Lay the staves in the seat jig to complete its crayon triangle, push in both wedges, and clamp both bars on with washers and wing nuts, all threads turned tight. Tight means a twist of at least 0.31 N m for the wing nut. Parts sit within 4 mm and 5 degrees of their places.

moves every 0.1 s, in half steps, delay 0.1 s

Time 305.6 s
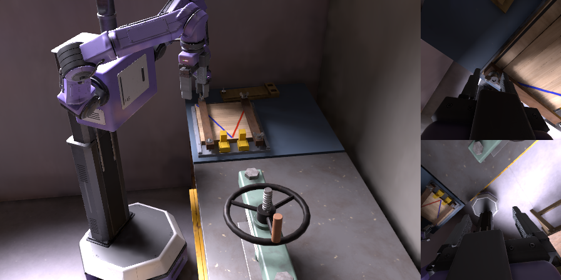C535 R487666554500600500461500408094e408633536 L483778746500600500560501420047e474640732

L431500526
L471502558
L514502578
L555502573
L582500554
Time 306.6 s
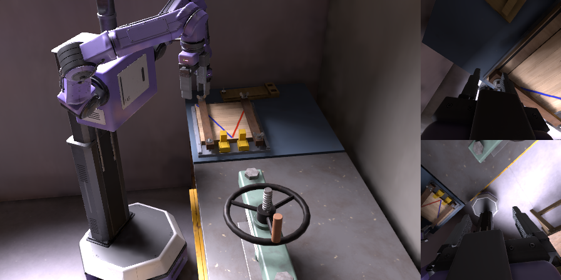C535 R487666554500600500461500408094e408633536 L487778752499600500559501420047e477642731

L418500447
L413500486
L431500526
L471502558
L514502578e510514509
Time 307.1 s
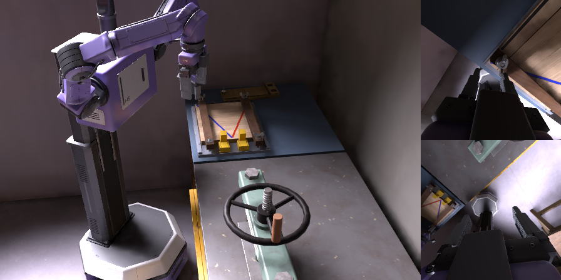C535 R487666554500600500461500408094e408633536 L474778747500600500559500420047e468640737

L555502573
L582500554
L579500522
L553500493
L525500480
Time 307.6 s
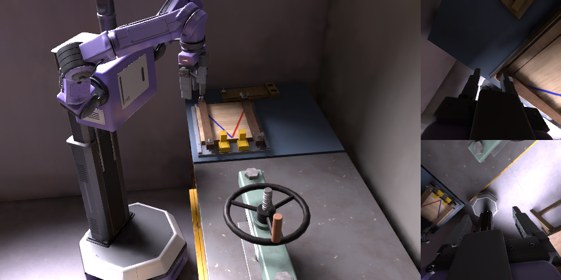C535 R487666555500600500461500408094e408633536 L484778758499600500559500420047e476643734

hold
hold
hold
hold
hold
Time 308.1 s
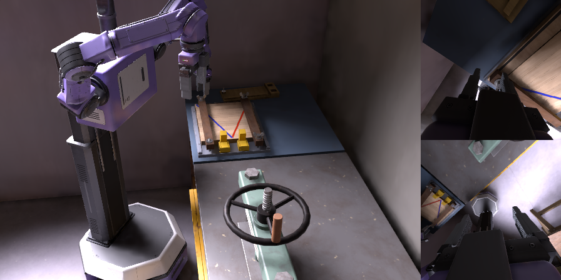C535 R487666554500600500461500408094e408633536 L486778756500600500560500420047e477643733

L499496498
L502492499
L507484506500494500500
L515476518500484500500
L533476541500464500500
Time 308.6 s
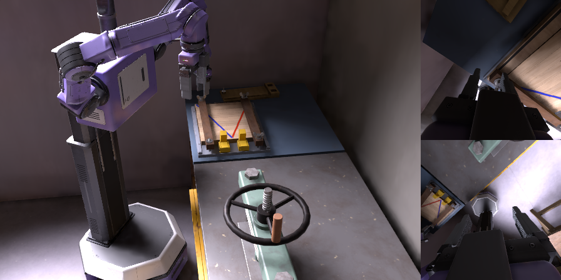C535 R487666554500600500461500408094e408633536 L487777755500600500560500420047e477642732

L554480565500444500500
L575490591500424500500
L593500610500408500500
L598510617499402498500
L596520613501404497500
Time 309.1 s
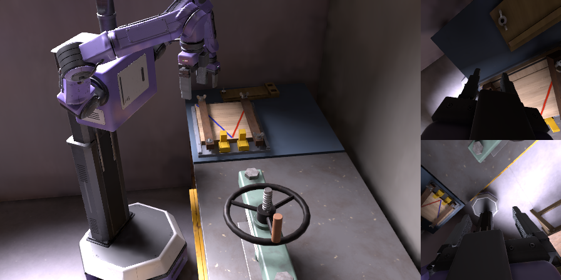C535 R487666554500600500461500408094e408633536 L499774771499600500589500455047e487650729

L579528596501418497500
L560532576502436499500
L537530548502458499500
L521526526
L508518510501490497500
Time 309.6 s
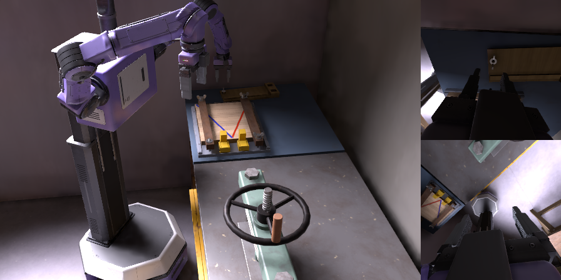C535 R487666554500600500461500408094e408633536 L513779787500600500600500500047e492663733

hold
L500506500
L500502500500500500500
hold
hold
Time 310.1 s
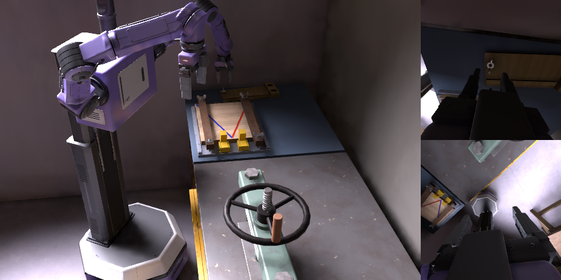C535 R487666554500600500461500408094e408633536 L514782789500600500600500505047e492666735

hold
L500512500
L498524501
L498546501
L496560501
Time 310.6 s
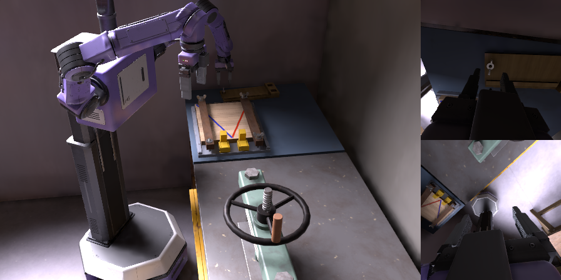C535 R487666554500600500461500408094e408633536 L514784789500600500600500505047e492667735

L498566501500498500500
L498560501
L498544501
L498528501
L498514501
